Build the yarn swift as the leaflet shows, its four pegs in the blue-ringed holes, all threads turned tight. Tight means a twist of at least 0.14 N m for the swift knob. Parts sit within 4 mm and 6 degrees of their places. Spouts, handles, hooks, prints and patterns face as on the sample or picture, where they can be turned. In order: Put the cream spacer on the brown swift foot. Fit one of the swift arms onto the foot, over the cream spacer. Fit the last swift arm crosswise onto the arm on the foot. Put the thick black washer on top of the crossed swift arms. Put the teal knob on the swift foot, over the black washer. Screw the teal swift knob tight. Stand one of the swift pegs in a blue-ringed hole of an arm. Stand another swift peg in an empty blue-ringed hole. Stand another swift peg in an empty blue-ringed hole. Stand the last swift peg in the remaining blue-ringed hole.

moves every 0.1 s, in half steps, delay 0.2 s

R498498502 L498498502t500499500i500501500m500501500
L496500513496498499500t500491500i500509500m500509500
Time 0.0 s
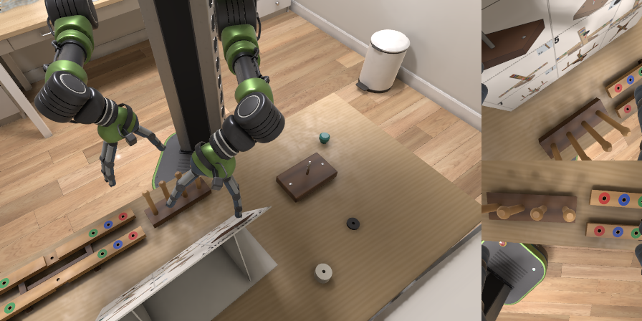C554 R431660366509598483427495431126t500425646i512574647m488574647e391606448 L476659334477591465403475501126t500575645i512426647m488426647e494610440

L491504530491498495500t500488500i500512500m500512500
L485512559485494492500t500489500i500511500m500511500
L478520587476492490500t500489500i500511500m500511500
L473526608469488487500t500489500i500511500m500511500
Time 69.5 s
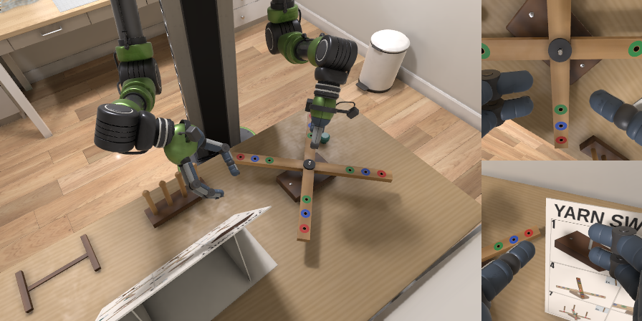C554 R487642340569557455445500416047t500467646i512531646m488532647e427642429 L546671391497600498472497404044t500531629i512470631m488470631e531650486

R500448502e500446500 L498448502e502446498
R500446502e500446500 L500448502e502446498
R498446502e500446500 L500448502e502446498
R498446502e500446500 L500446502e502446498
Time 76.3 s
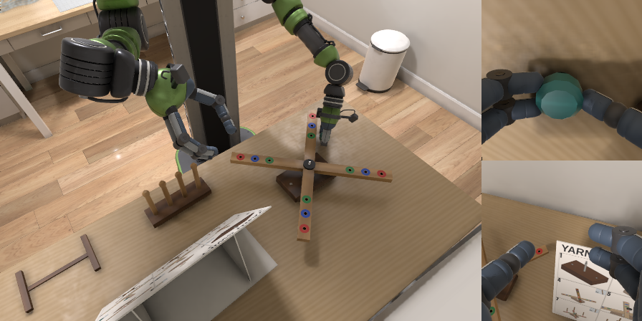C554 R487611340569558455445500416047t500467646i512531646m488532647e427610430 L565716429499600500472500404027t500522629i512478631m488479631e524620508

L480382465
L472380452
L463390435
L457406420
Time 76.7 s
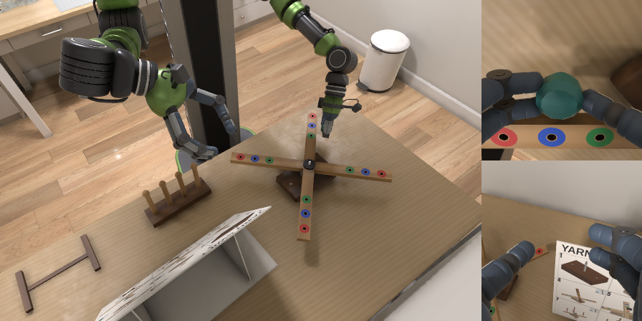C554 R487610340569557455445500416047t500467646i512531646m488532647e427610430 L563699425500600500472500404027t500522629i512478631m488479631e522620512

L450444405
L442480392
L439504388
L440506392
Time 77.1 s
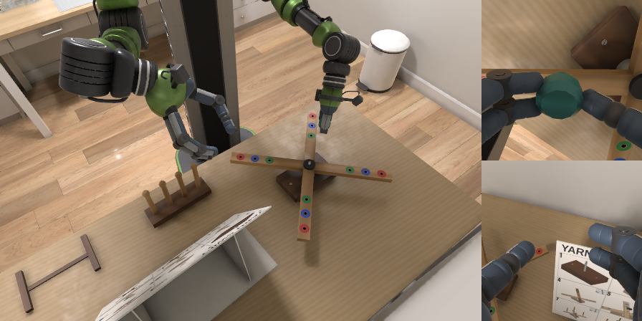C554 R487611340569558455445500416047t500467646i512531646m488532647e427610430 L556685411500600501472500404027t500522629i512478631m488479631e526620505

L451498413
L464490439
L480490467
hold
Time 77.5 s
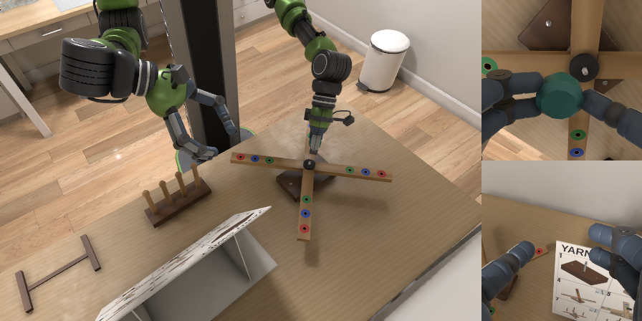C554 R487611340569558455445500416047t500467646i512531646m488532647e427610430 L546686394500600501472501404027t500522629i512478631m488479631e528619493

L498496498
L500498502498500500500
hold
hold
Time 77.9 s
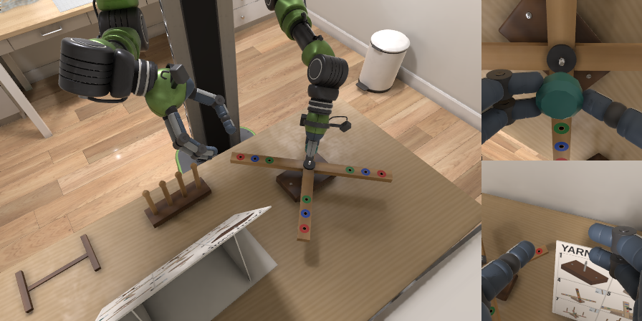C554 R487610340569557455445500416047t500467646i512531646m488532647e427610430 L544685391500600500472500404027t500522629i512478631m488479631e529619491

L502514502502500500500
L504530499504500501500
L504540499506500501500
L504542499
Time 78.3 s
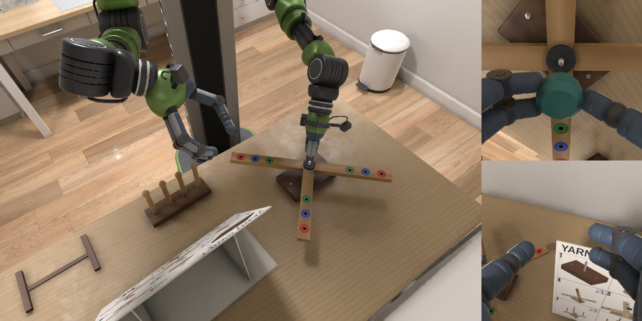C554 R487611340569558455445500416047t500467646i512531646m488532647e427610430 L544686391500600501473500404027t500522629i512478631m488479631e529619491

L502536500504500499500
L502530502
L500522502
L500516502t500493498i500508497m500507497
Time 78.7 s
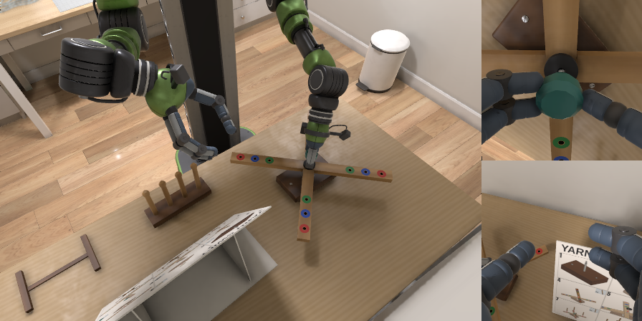C554 R487611340569558455445500416047t500467646i512531646m488532647e427610430 L545693391499600504473503404027t500522629i512478631m488479631e530618488

L500510502
hold
hold
hold
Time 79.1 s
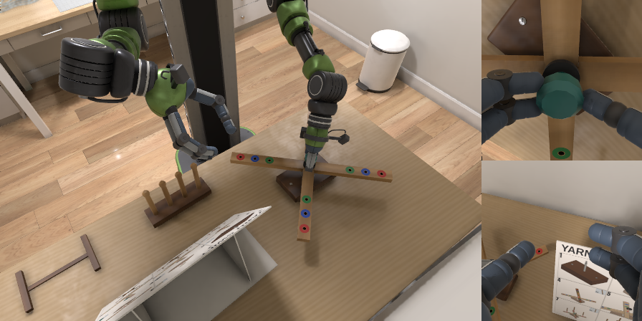C554 R487610340569557455445500416047t500467646i512531646m488532647e427610430 L545696391499600504472503404027t500522629i512478630m488479630e530618487

L500502502496502501500
L500502502492506499500
L500502502492518499500
L500502502496534501500
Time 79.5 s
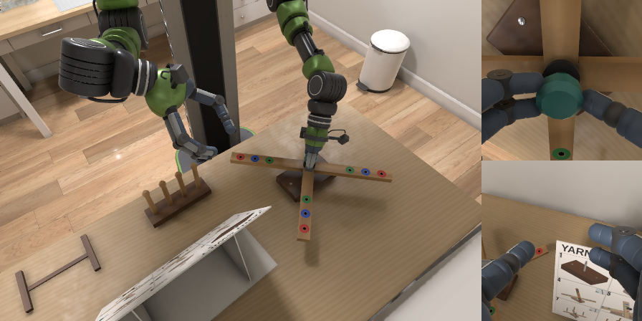C554 R487611340569557455445500416047t500467646i512531646m488532647e427610430 L545696391499600502471502404027t500522629i512478630m488479630e530618488

L500502502498570500500
L502502502500604500500
L502502502500630500500
L502502500500640502500
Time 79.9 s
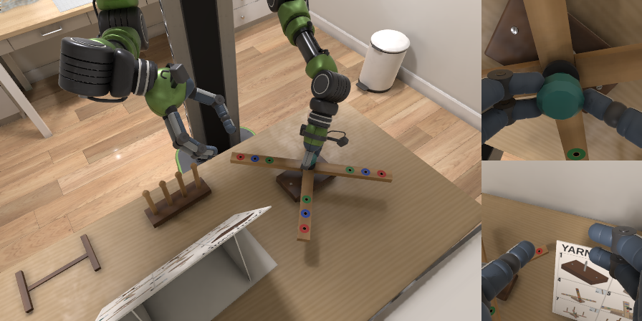C554 R486610340569557455445500416047t500467646i512531646m488532647e427610430 L545696391500600500442500419027t500523629i512479630m488479630e531618485

L502502500498642502500
L502502500498642502500
L502502500500642502500
L500500500500642502500
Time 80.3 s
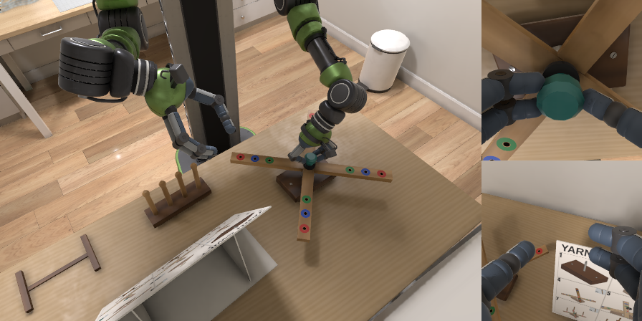C554 R486610340569557455445500416047t500467646i512531646m488532647e427610430 L545696391501600499401500485027t500523629i512479630m488480630e537613472

L500500498502644502500
L500500498502644500500
L500500498502644500500
L500500500500642500500t500491496i500505498m500505498
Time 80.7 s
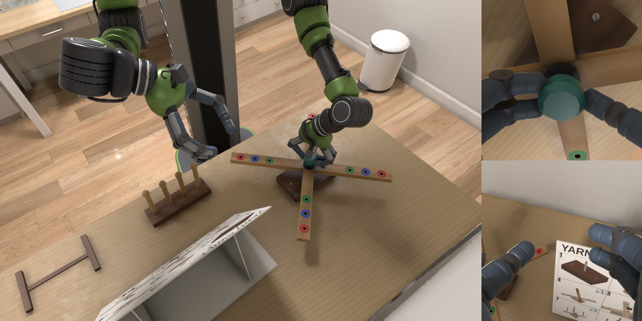C554 R487610340569557455445500416047t500467646i512531646m488532647e427610430 L545696391500600499422501563027t500524629i512480630m488480629e539604456

L500500500500642500500
L498500500500642500500
L498500500502644498500
L498500500500644498500
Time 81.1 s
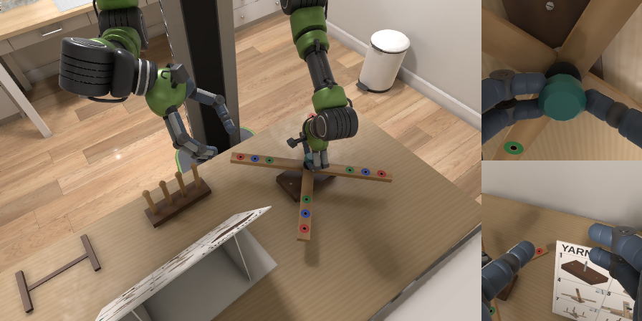C554 R487610340569557455445500416047t500467646i512531646m488532647e427610430 L545696391499600499492501600027t500524629i512480630m488481629e535600450

L498500500500644498500
L498500500500642498500
L498500500500642498500
L498500500500638498500t500493497i500503498m500503499
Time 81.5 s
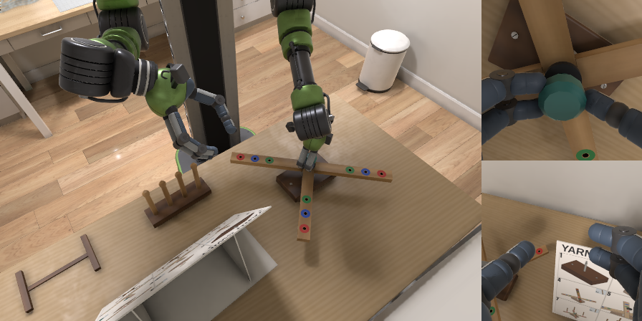C554 R487610340569557455445500416047t500467646i512531646m488532647e427610430 L545696391499600499568502574027t500524629i512480630m488481629e528606458

L500498500500612498500t500498500i500501500m500501500
L500498500500578498500t500501500i500499500m500499500
L500500500500540498500t500502500i500498500m500498500
L498500500498514498500t500503500i500497500m500497500
